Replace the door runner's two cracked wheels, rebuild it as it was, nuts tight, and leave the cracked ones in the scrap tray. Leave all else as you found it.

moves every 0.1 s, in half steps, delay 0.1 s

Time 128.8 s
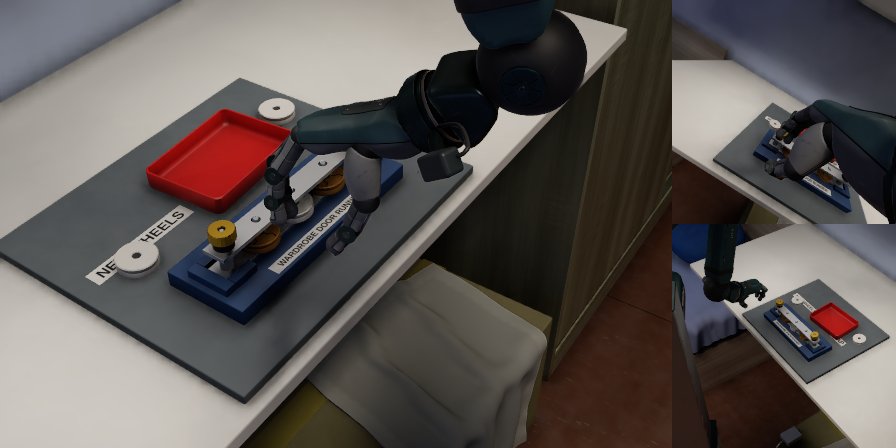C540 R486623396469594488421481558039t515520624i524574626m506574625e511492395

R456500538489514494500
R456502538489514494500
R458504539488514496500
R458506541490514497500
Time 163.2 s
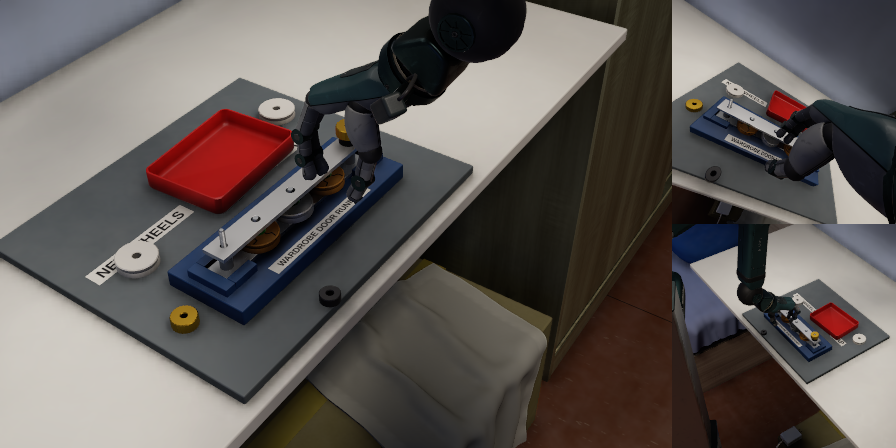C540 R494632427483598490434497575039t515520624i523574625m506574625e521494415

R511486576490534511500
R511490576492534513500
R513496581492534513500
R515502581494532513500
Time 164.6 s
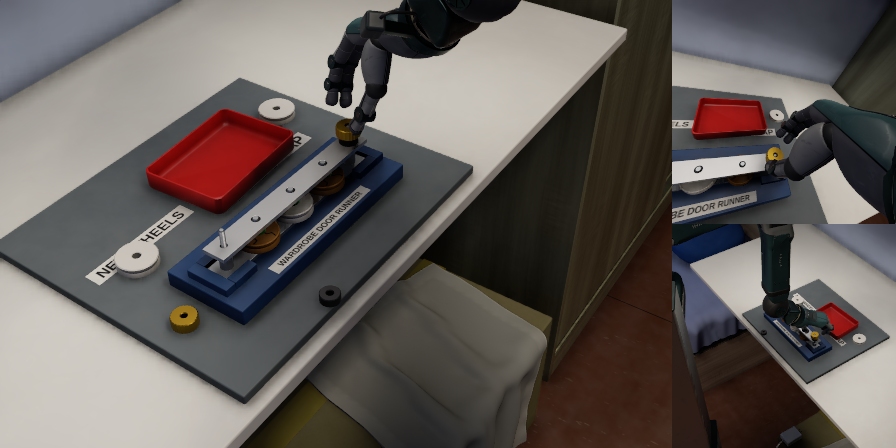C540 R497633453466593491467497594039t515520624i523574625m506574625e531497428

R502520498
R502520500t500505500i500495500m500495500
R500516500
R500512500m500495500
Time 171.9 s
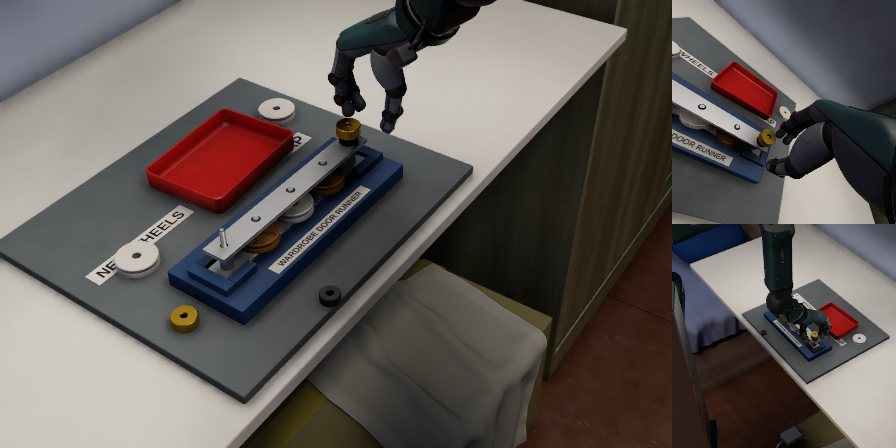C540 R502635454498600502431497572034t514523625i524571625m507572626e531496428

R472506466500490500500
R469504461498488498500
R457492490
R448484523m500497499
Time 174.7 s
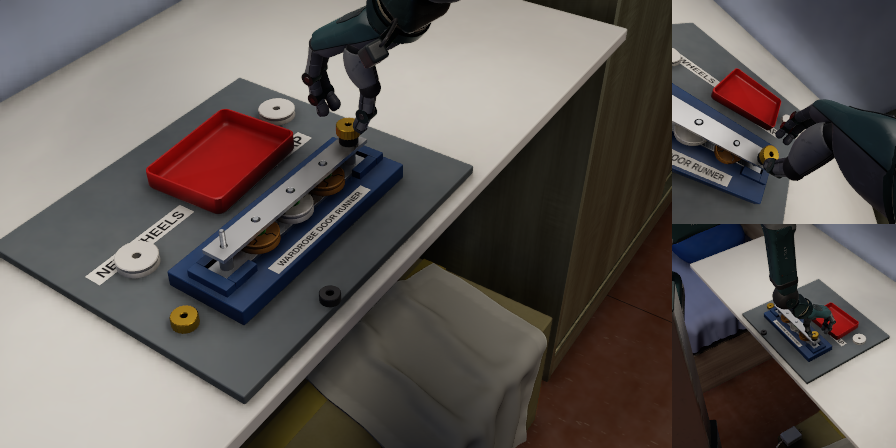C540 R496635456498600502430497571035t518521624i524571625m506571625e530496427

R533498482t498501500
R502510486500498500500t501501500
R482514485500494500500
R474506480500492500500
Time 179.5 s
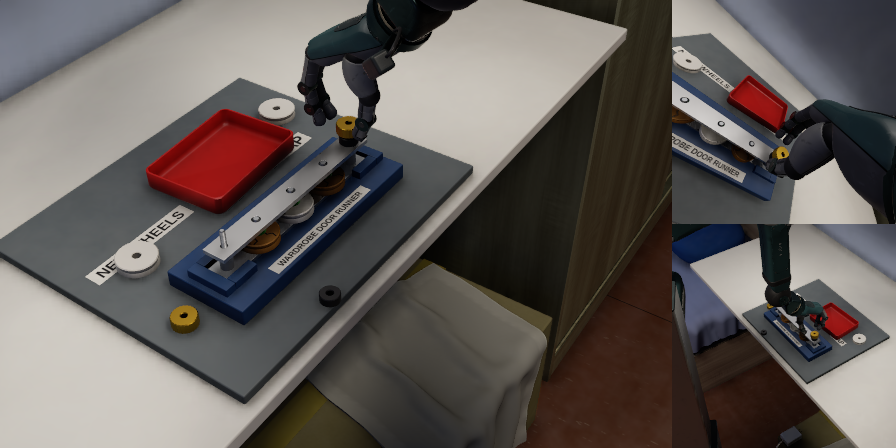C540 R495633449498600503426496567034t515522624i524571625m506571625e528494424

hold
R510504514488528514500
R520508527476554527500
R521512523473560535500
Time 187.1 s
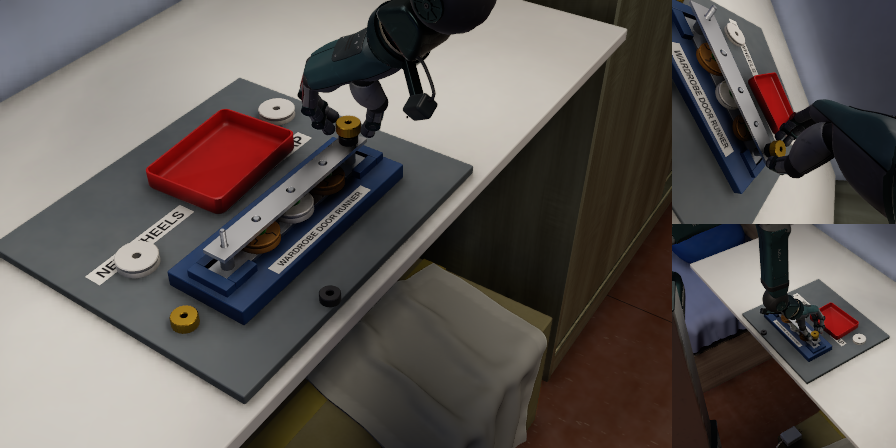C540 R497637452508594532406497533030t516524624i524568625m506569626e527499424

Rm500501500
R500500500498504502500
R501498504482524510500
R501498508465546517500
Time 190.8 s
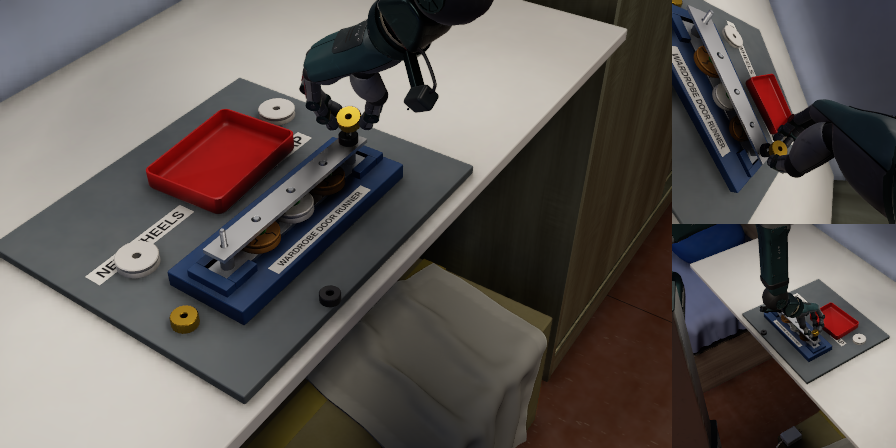C540 R497634452508594532406496533021t515528624i524563626m506564625e527497424

R500500500498502500500
R500494502492510503500i499495499
R501488506485520506500
R510486518483526508500
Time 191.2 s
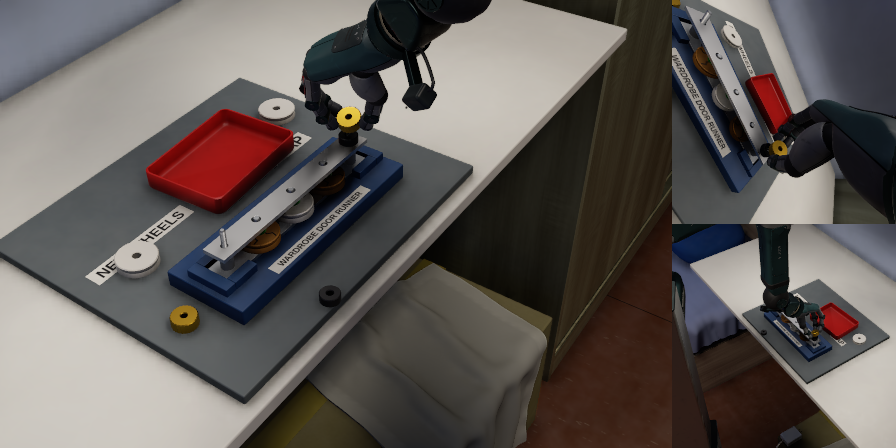C540 R497634452508596528407497538021t516528624i524563626m506565625e528495424

R520492529485528508500
R525504538487530508500
R527520538486532510500
R525530536486532510500
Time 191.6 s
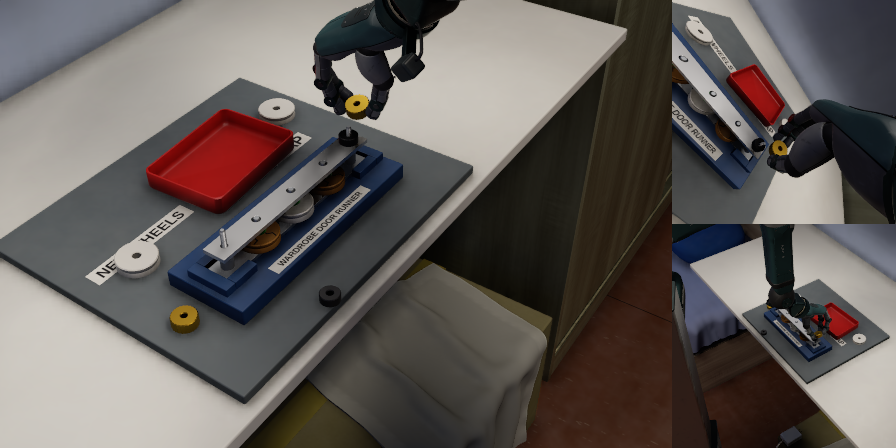C540 R500634458506599516417496556021t516528624i524563626m506565625e532496428

R524536534486532512500
R522542529486532512500
R521546525488532512500
R516550518490528513500
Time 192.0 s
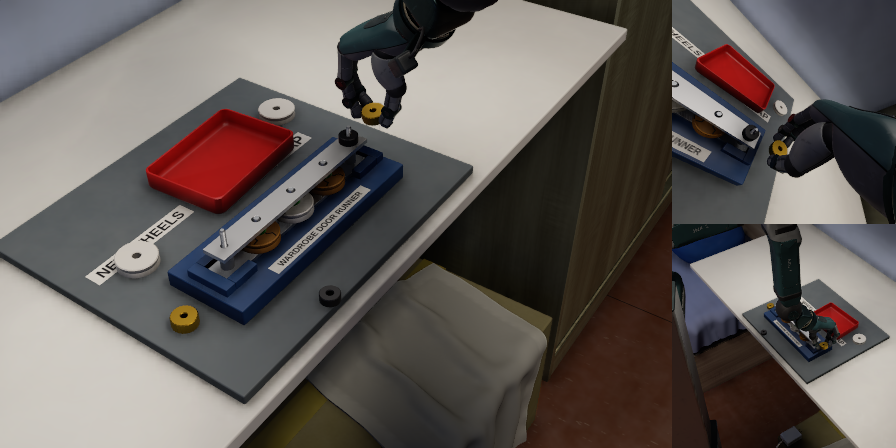C540 R504640463501600506431497572021t516528624i524563626m506565625e534501432

R512554514490524513500
R507544509495516509500i499494498
R503530505497508504500t501506499i499496499m500498500
R502514500500502502500t500502500i500499500m500499500
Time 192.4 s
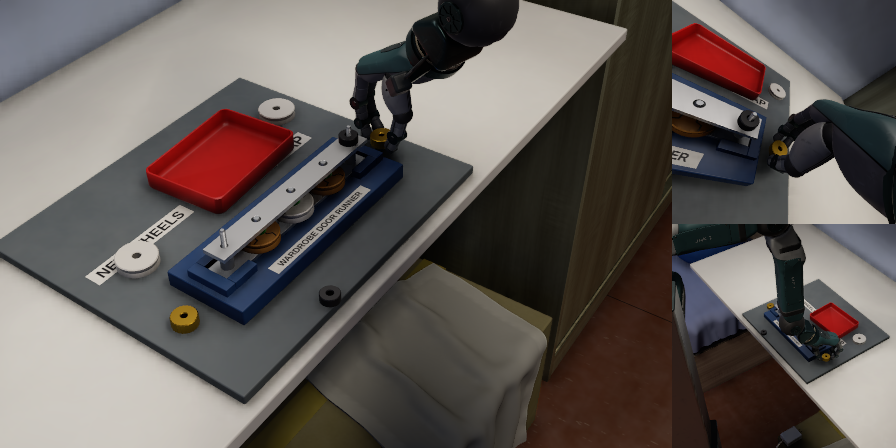C540 R506651466494600500444497583021t516528624i524563626m506565625e536512435

Rt500499500i500501500m500501500
Rt500497500i500503500m500503500
Rt500495500i500505500m500505500
Rt500494500i500510499m500507500
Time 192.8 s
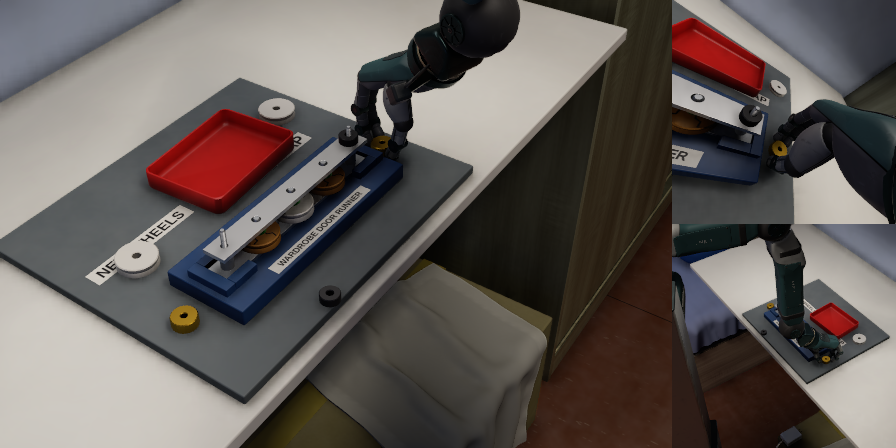C540 R506652466493600500445496583026t515525624i524565626m506567625e536514435

Rt500497500i500507499m500504500
Ri499503500
hold
hold
R498478500500498500500t500503500i500499500
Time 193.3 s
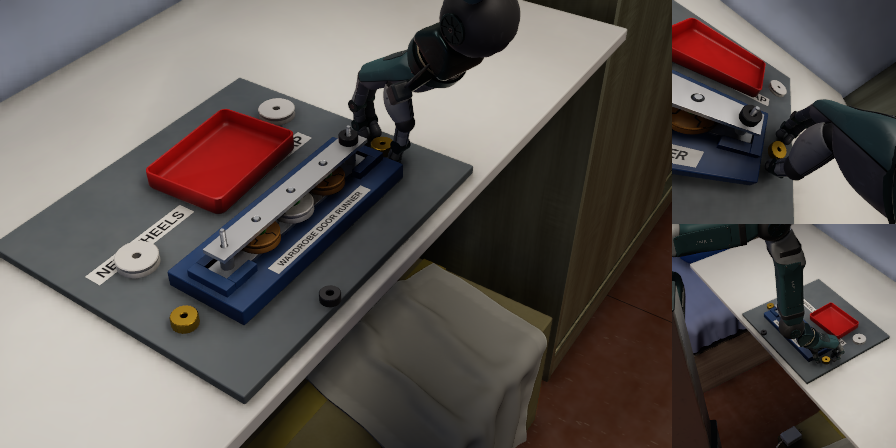C540 R507652466493600500445496583036t515522624i524572626m506572625e536514435

R495452495500496498500t500507499i500497499m500497499
R486430484503490496500t500503500m500499500
R478426469503484494500t500505499i500496499m500498500
R466434453505478495500t499500500i500500501m500501500
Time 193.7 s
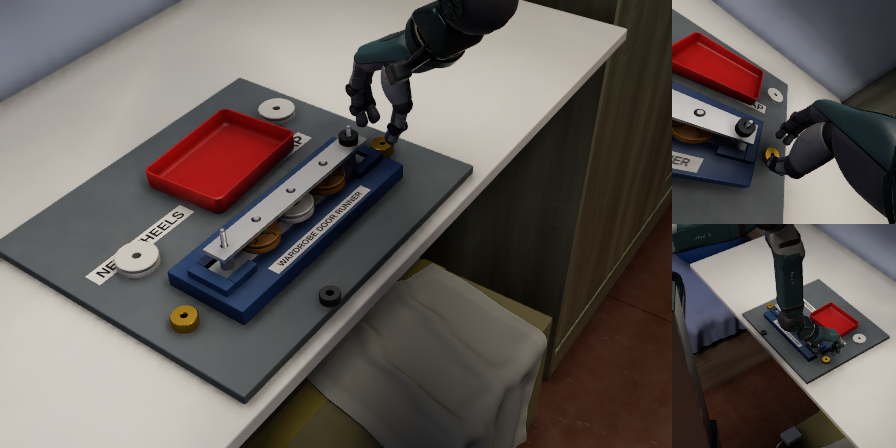C540 R505644464494600500442496582029t515526624i524570625m506570625e535505434

R461450446505478495500t500504499i500498500m500498500
R464476453503480496500t500497500i500501500m500499500
R473498464500486498500t500497501
R485506480
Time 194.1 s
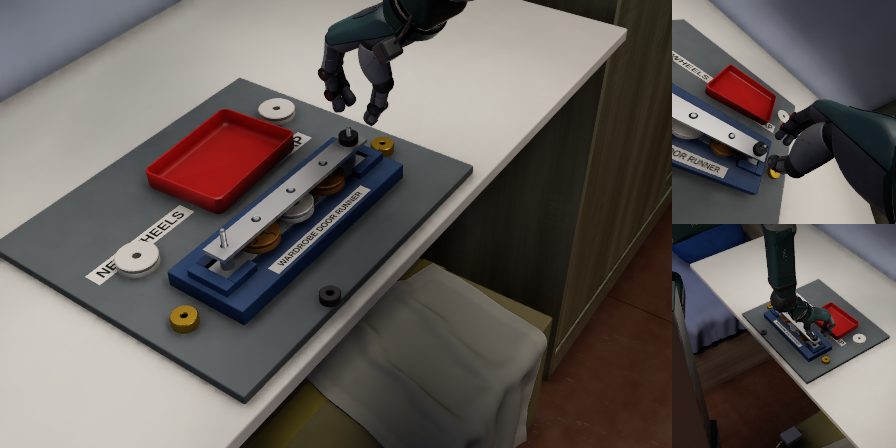C540 R499634455497600503431496572026t515528624i524568625m506569625e531495427

R493504493500498500500
hold
hold
R500508500
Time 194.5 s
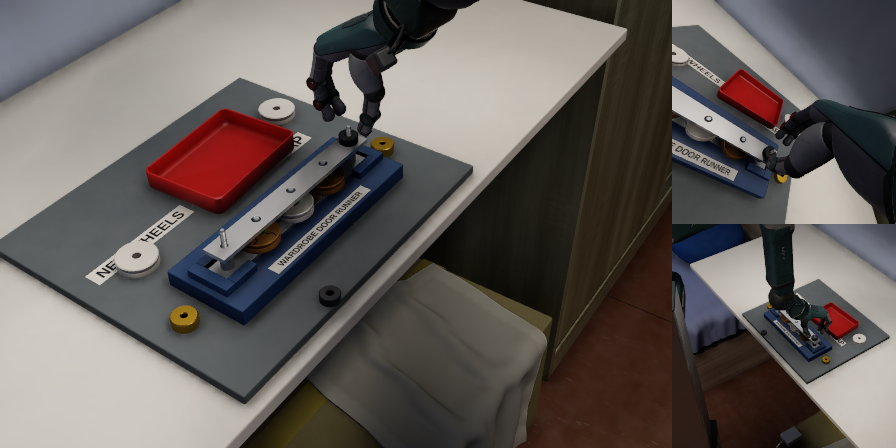C540 R497635453498600503428497570030t515524625i524569625m506569625e529496426

R500516500
R500520500
R500520498t500504500i500496501m500496501
R500516498
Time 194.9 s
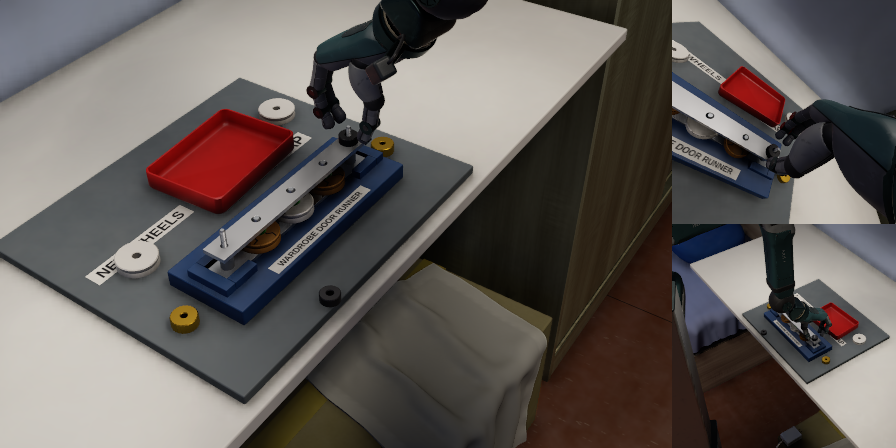C540 R497638453498600503428497570030t515524625i524569625m506569625e529498426

R500510500t500503499i500501500m501500500
R500504500t500501500i500498500m500499500
R500502500
hold
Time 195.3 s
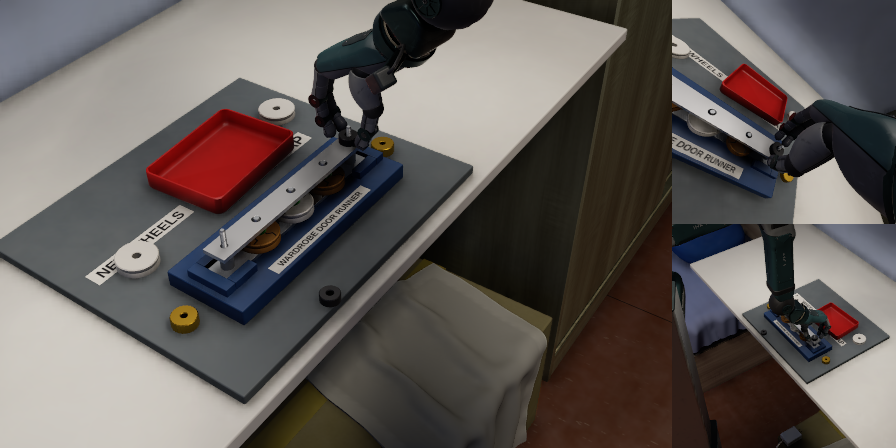C540 R497640453498600503428497570024t515528624i524567626m507567625e529501427

Rt500505500i500493500m500494500
Rt500506500i500493500
Ri500493500m500494500
Rt500502499i500497499m500498499
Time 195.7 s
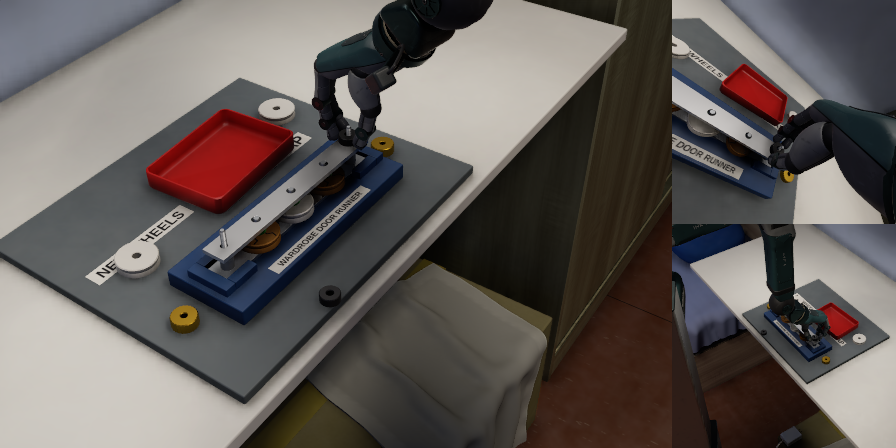C540 R497640453498600503428496570016t515530625i524561626m506563626e529501427

Rt501506498i499497498m500496498
Rt501510497i499495498m500495497
R500498498t502512497i499494498m500494497
R500488498
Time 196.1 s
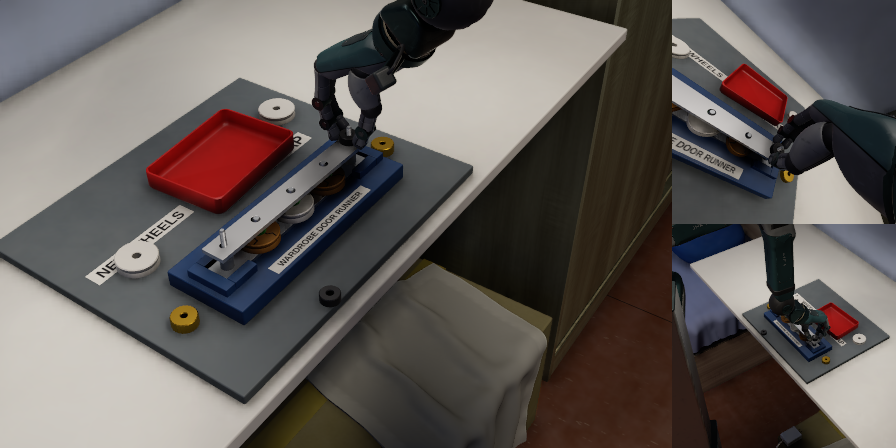C540 R497640452498600503428497570014t515532624i524560626m507562625e529501427

R500478500
R500470502t501511497
R500470500
R500478500
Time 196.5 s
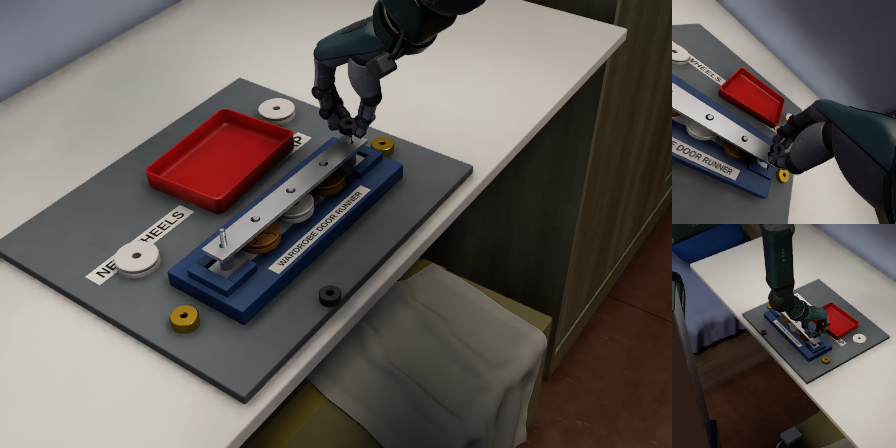C540 R497634453498600503428496570014t515532624i524560626m507562625e529495426

hold
hold
hold
R514494484
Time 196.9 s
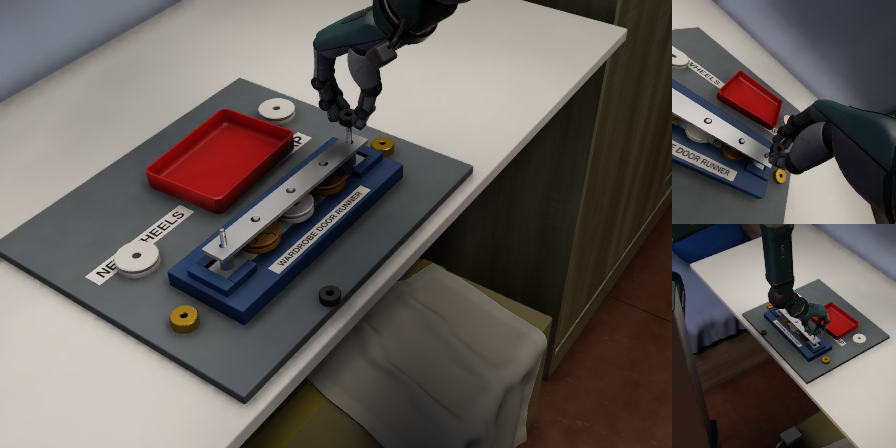C540 R497633453498600503428497570014t515532624i524560626m507562625e530494426

R531490466
R548504448
R555528439500498500500
R555552437
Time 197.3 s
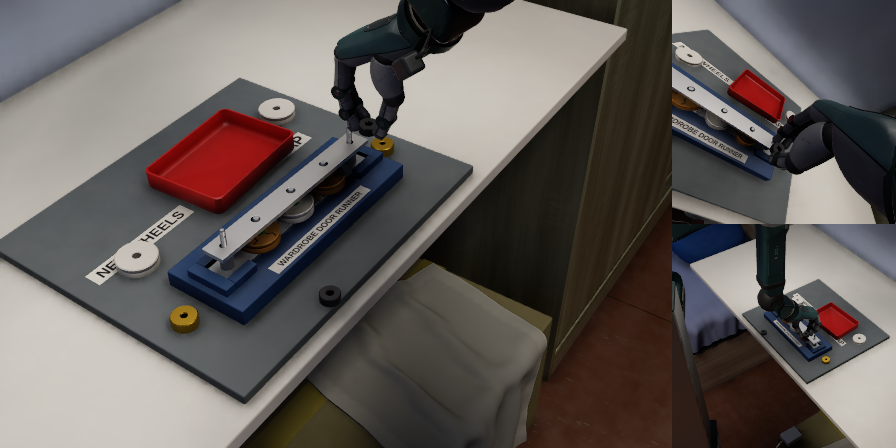C540 R505635443497600503428496569014t515532624i524560626m507562625e529495425

R550566444
R536570461
R524566475
R510550487
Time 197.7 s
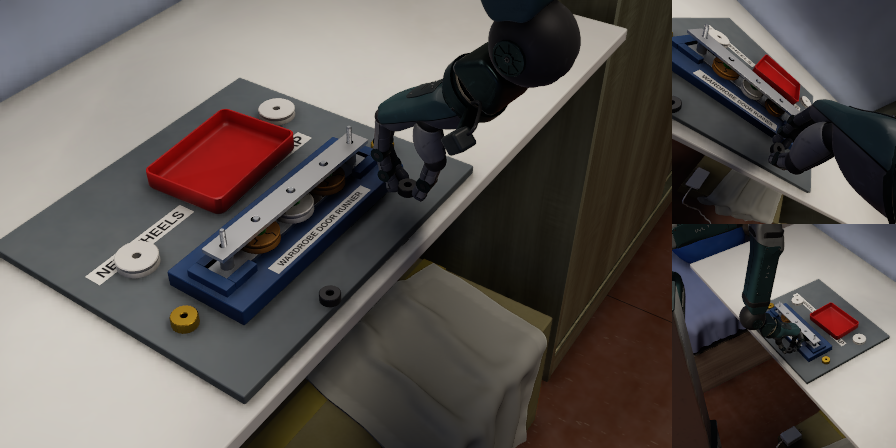C540 R513646435497600502428496569014t515532624i524560626m507562625e527506426

R505534495t501508498i499496499m499496499
R500516500t500503500i500499500m500499500
Rt500499500i500501500m500501500
Rt500497500i500503500m500503500
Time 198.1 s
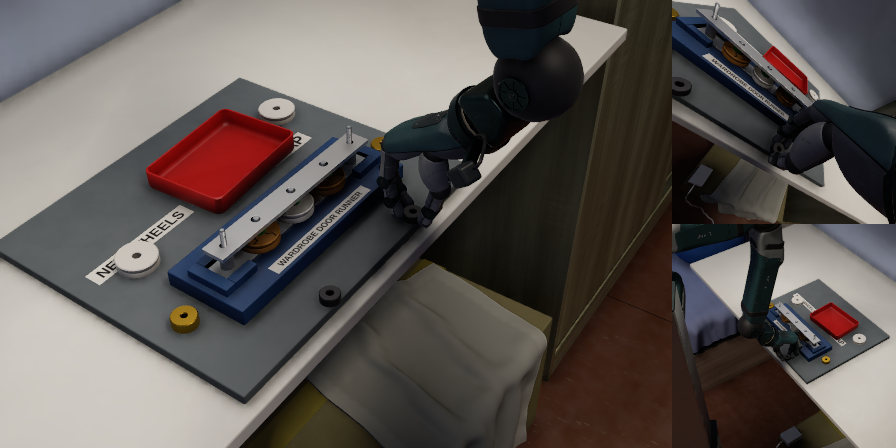C540 R513653434497600502428496569015t515531625i524560626m507562626e527514427

Rt500495500i500505500m500505500
Rt500493500i500509500m500507500
Rt500496500i500507500m500504500
Ri500504500
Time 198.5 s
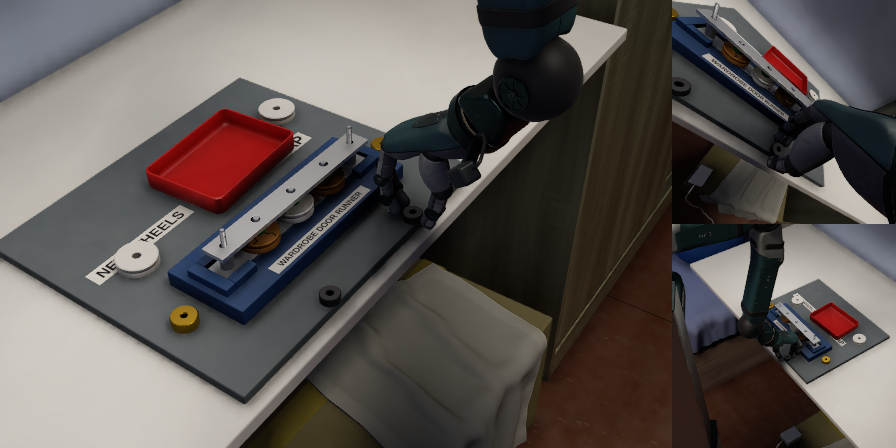C540 R513653434497600502428496569029t515525625i524568626m507569625e527514427

hold
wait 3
R496476499500498500500t500497500i500502500m500503500
R486452498
R464436497498496502500
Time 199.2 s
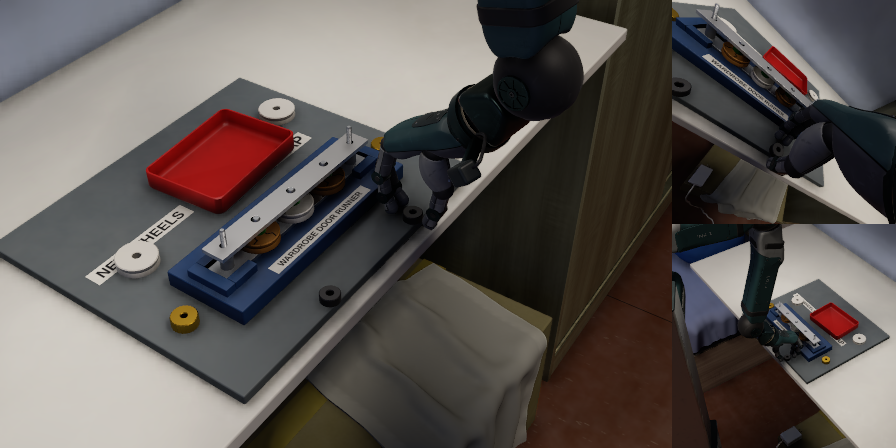C540 R513649434497600502427496568032t515524625i524570626m507570626e526509426

R440434496498492502500
R418444495498490502500
R406458491495490503500
R402476490495490503500
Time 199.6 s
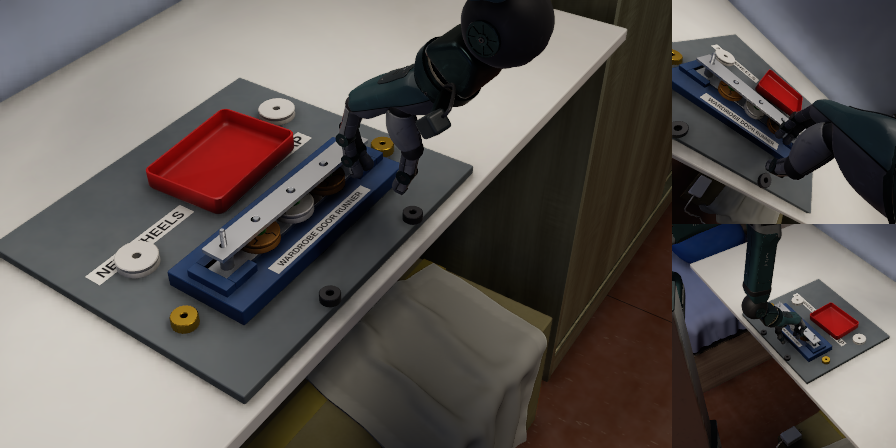C540 R500638433496600500424497565035t515522625i524571626m507572626e523497419

R408490491498490502500
R428506492498492502500
R452516493
R476514497500498502500
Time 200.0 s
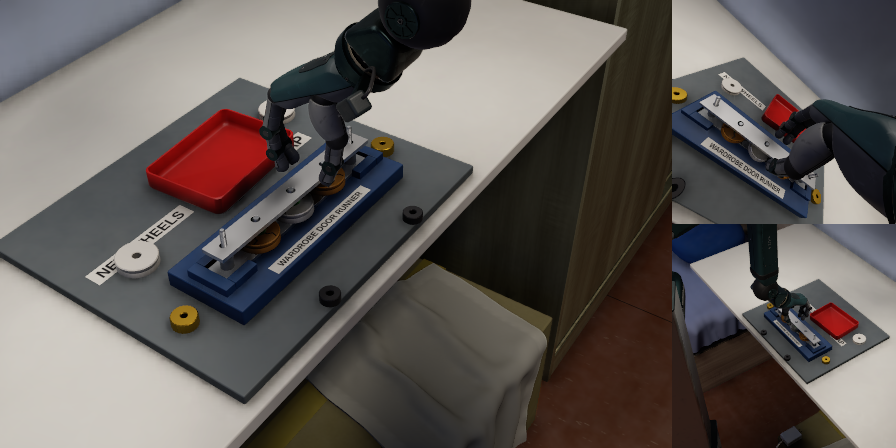C540 R484636432495600498420497560035t515522625i524571626m507572626e519497414

hold
hold
hold
R500508500
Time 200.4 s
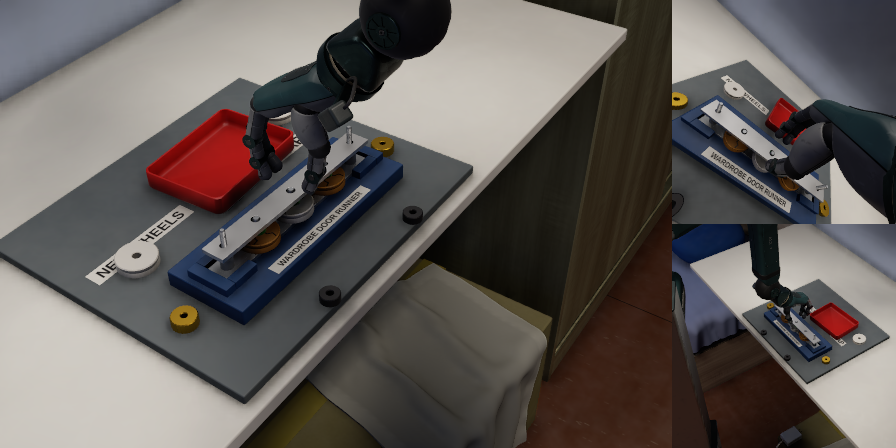C540 R481638432494600498420496559035t515522625i524571626m507572626e518499413

R500516500
R500520500
R500518500
R500516498
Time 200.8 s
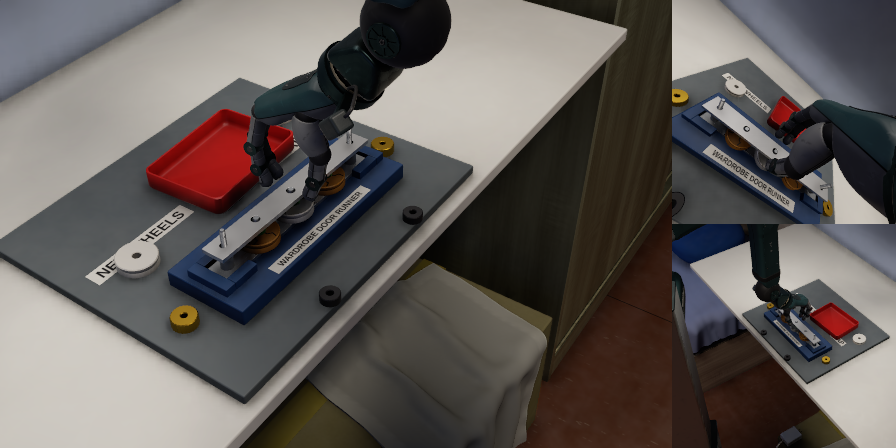C540 R481640432494600498420496559035t515522625i524571626m507572626e518501413

R500510500
R500504500
hold
Rt501502500i499498500m500499500
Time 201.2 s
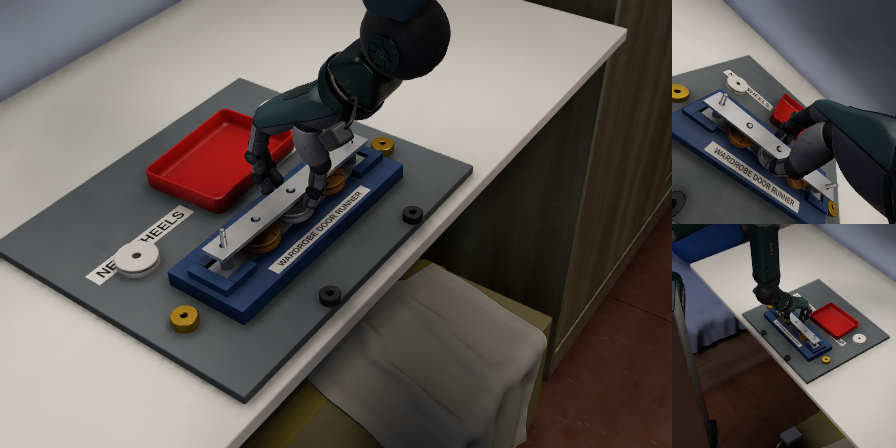C540 R481643432494600498420496559035t515522625i524571626m507572626e518504414

Rt501507499i499496499m500497499
Rt500504500m500496500
Rt500506499i500496499m500497499
Rt501510498i500494499m500495499
Rt501515496i499492499m499494498
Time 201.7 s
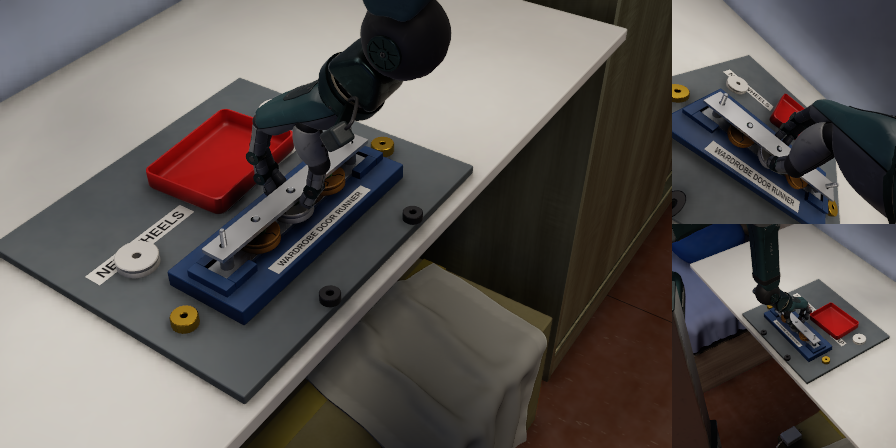C540 R481643432494600498420496559027t515526624i523568625m507568625e518504414

Ri499493498
R500492500t501514496i499491498m500494498
R500482500m500493498
R500476500
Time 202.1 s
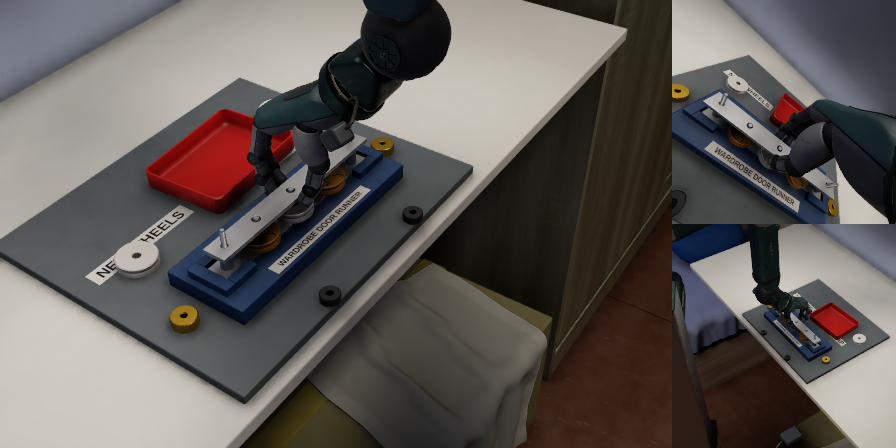C540 R481642432494600498420496559023t515529624i524567625m506567625e518502414

R500476500
R500474500
R500472500
R500482500
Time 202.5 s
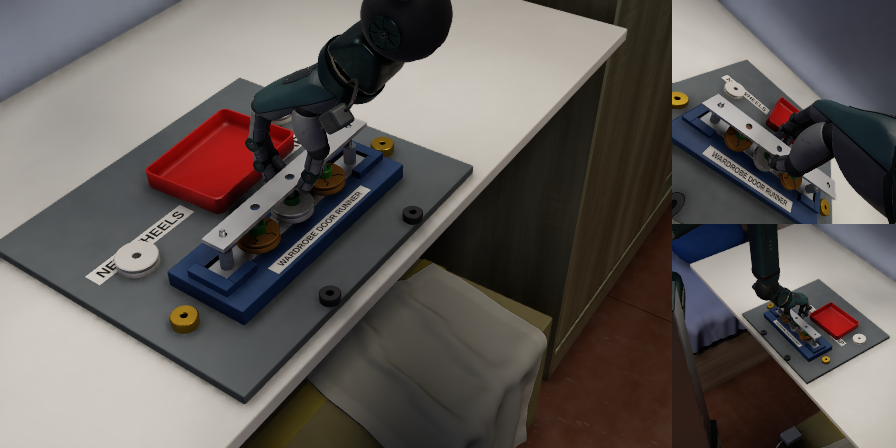C540 R481636432494600498420496559023t515528624i524566625m506567625e519497413

R500492500
hold
hold
R522494487
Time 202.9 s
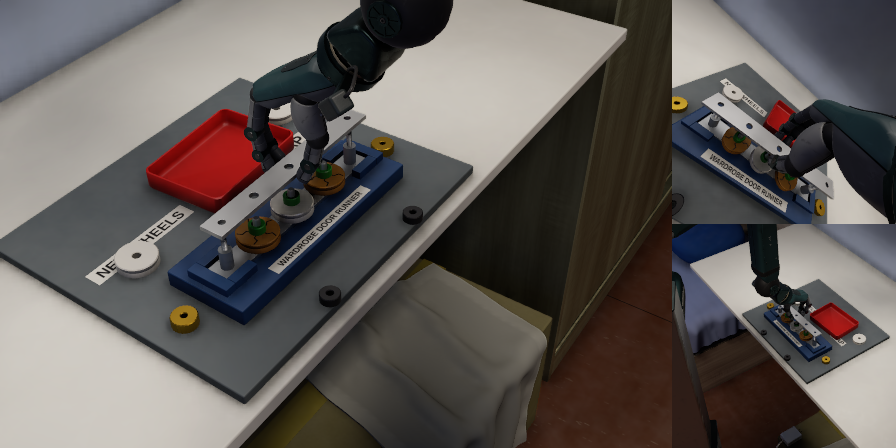C540 R481635432494600498420496559023t515528624i524566625m506567625e519496413

R544490474
R564502463498502500500
R570522459
R568546459498502500500
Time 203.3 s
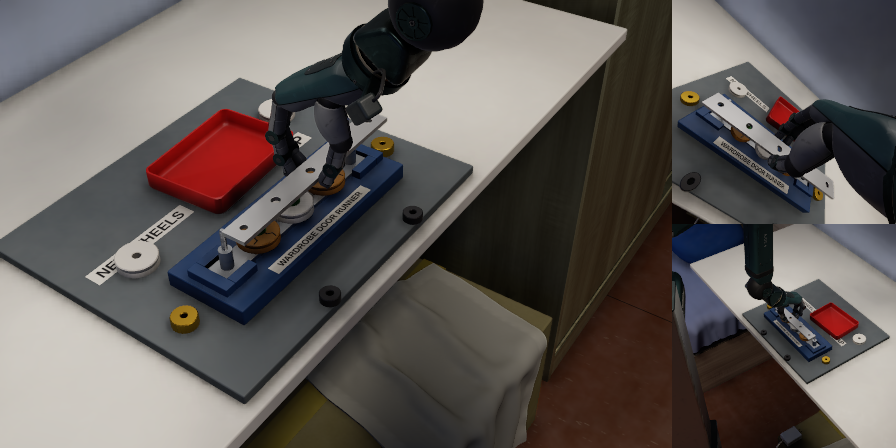C540 R491635426494600498420497560023t515528624i524566625m506567625e519496413

R560560464
R542564476
R526560486500502500500
R511546493
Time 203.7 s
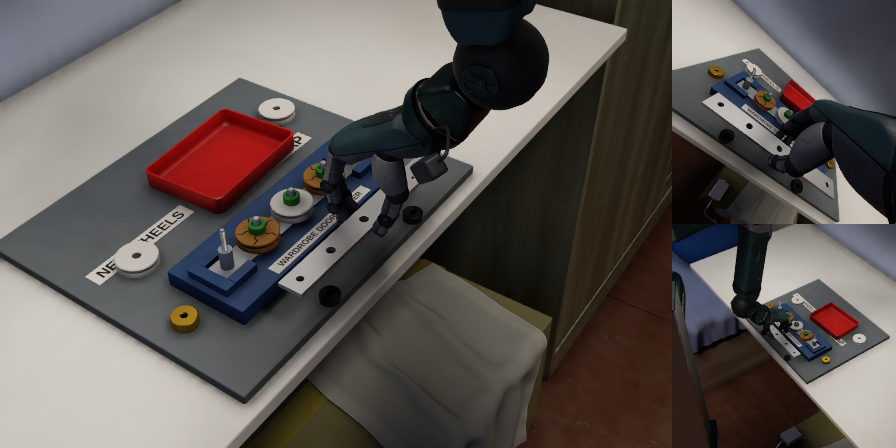C540 R501645420494600497421497561023t515528624i524566625m506567625e518506414

R505530497t502511497i499494498m500496498
R498512500t501504499i500498499m500498499
Rt500499500i500501500m500501500
R500500500500500500500t500497500i500503500m500503500
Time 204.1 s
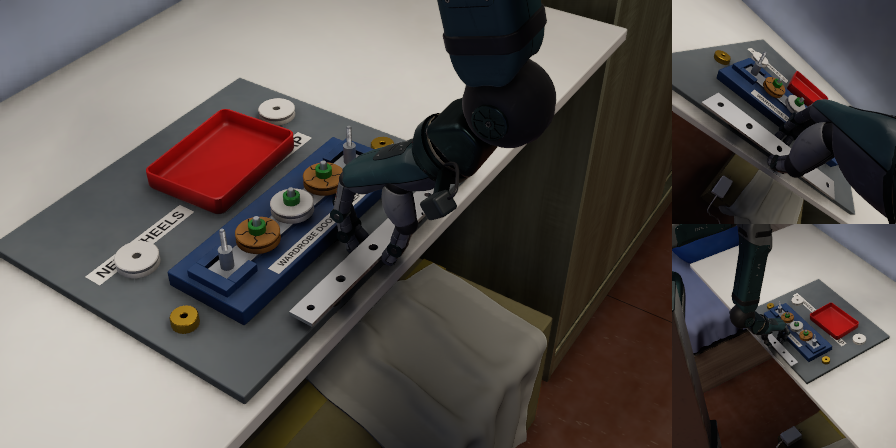C540 R502652419494600497421497561024t515528624i524566625m507567625e517514415

R500500500t500497500i500504500m500504500
hold
Rt500498500m500501500
hold
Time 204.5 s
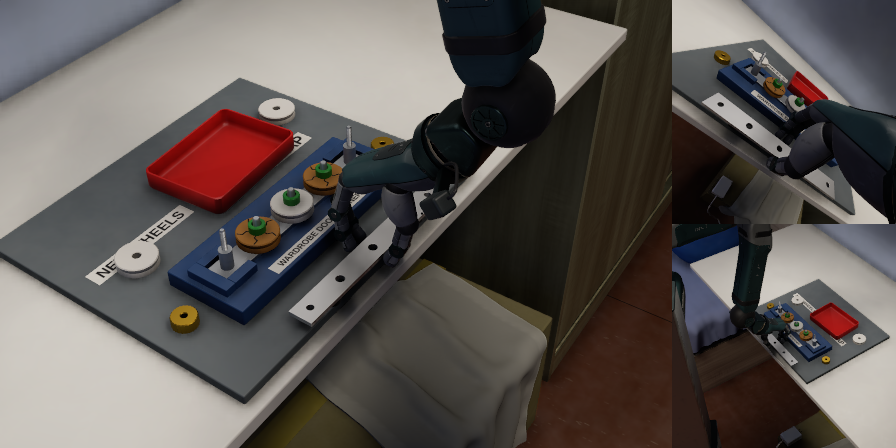C540 R502652419494600497421497561031t515525624i524570625m507571625e517514415

hold
Rt500499500
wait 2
R500478502t500489500i500510500m500511500
R497456508
R486440526502500498500i500509500
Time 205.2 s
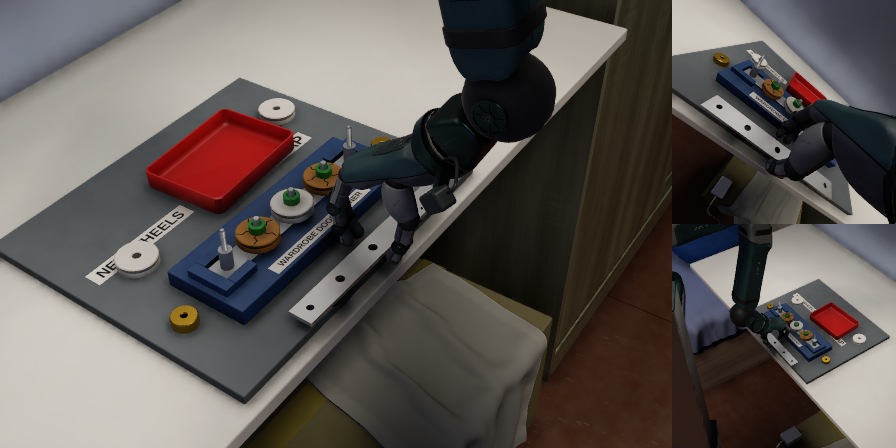C540 R502649419494600497421497561042t515519624i524575625m507576625e517512415

R475440545505500497500m500503500
R465450564505502497500
R459468573505502497500
R459488577505502497500
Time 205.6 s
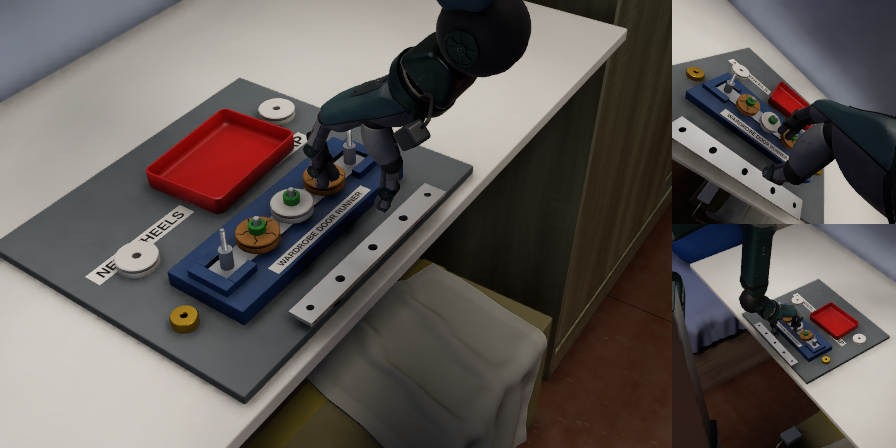C540 R497638429496600500421497562054t515513624i524581625m507581625e520500417

R462504571505502497500
R473518551
R485524532
R494518513
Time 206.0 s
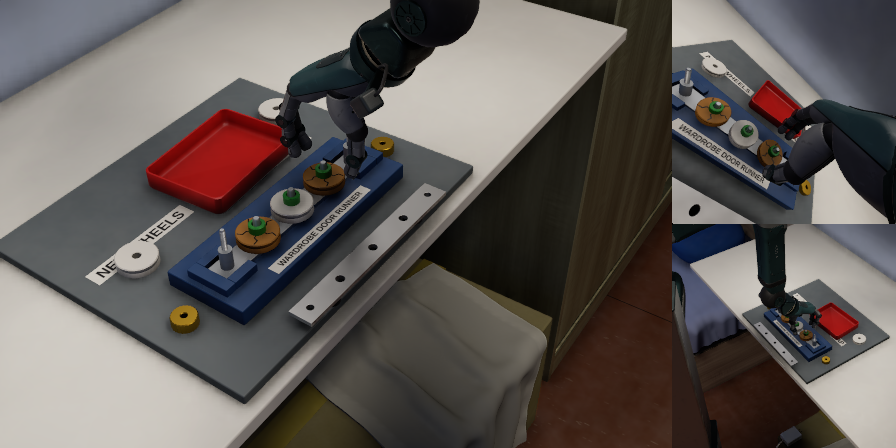C540 R490640442498600502422497562054t515513624i524581625m507581625e523500420

R499508504
hold
hold
R500508500
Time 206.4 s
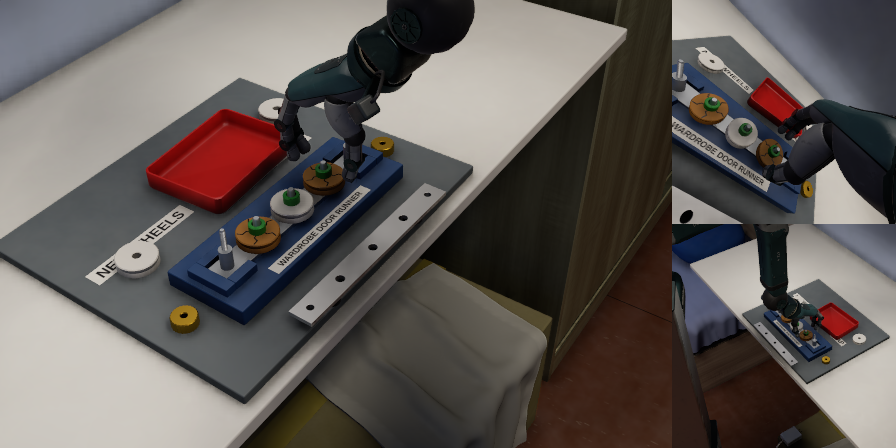C540 R490642443498600502422497563054t515513624i524581625m507581625e523502421

R500516500
R500520500
R500518500t500504500i500496500m500496500
R500514500t501505500i500498500m500499500
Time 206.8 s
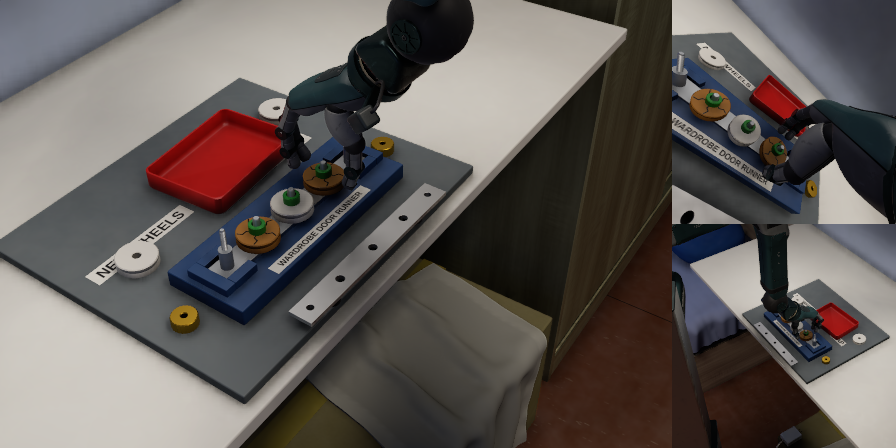C540 R490645443498600502422497563054t515513624i524581625m507581625e523505421

R500510500t500503500i500496500m500497500
Rt500504500i500499500m500499500
Rt500500501i500498500
Rt500503500m500499500
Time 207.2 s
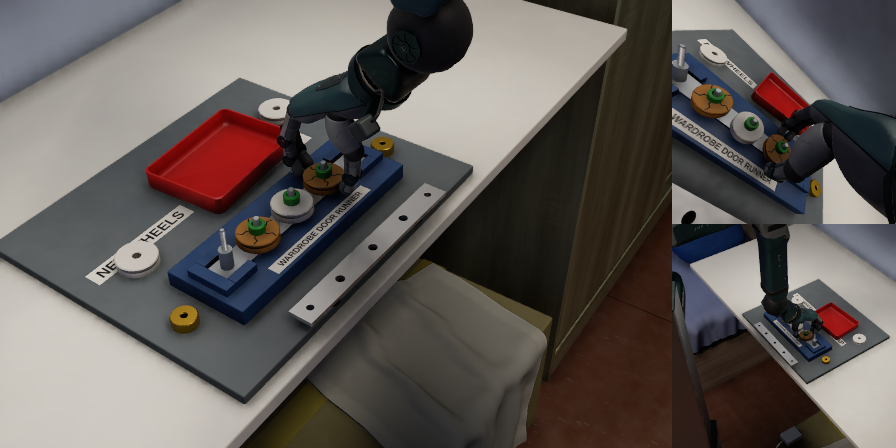C540 R490646443498600502422497562046t515517625i524578625m507578625e522507421

Rt500503500i500495500m500496500
Rt500505500
Rt500499500i500495500m500496501
Rt500501500i499500500m500501500
Rt500505499i499498500m500499500
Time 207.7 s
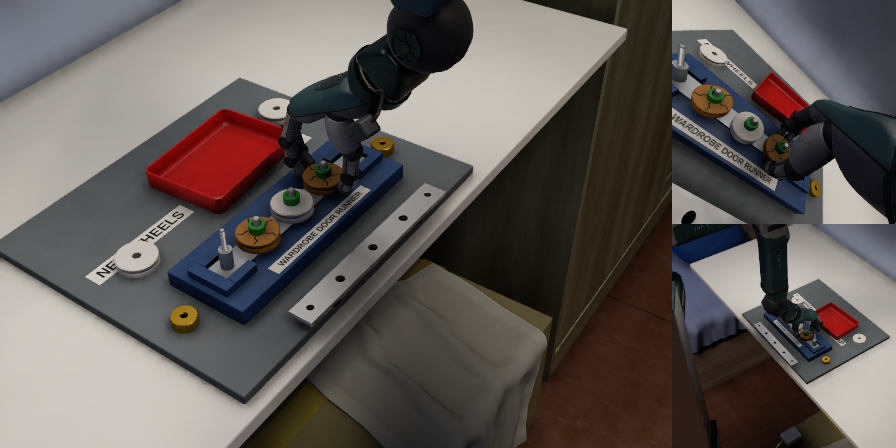C540 R490646443498600502422497563042t515518625i524574625m507575625e522507421

Rt501511498i499497499m500497499
Rt501512498i500495499m500496499
Rt501510498
R500494500t501510498i500494499m500495499
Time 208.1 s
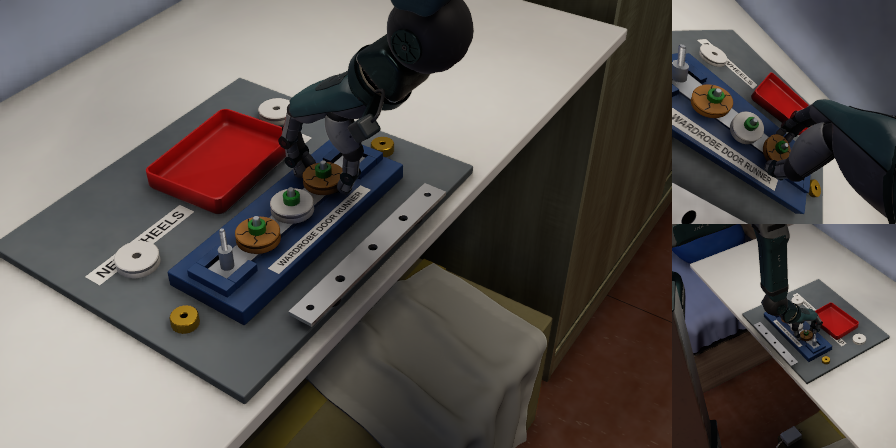C540 R490646443498600502422497562040t515520624i524574625m507575625e522507421

R500484500
R500476500
R500474500
R500474500
